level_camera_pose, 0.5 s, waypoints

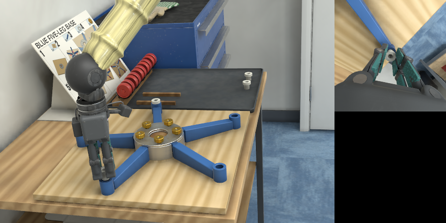R -206 569 963, 0 100 0, 13 0 -99, 24. Base. Camera 657, -4 42 91, 99 10 0
R449642491500600500513500401024 B500500500

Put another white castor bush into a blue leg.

R449645491500600500513500401000
